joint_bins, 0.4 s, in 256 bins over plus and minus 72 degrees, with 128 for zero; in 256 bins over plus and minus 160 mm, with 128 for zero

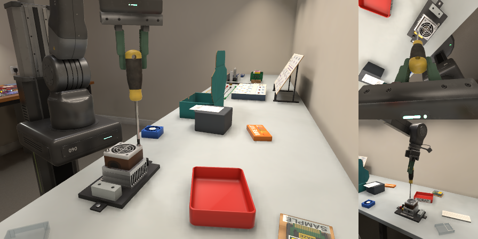R joints 2 22 83 5 84 -152, 473 -60 1064, -16 10 -98, -52 -85 0, 31. Torso joints 438. Camera 853 -383 1089, -60 75 -29, 78 62 -1

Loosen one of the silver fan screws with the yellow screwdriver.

127 129 128 125 129 105 51 128
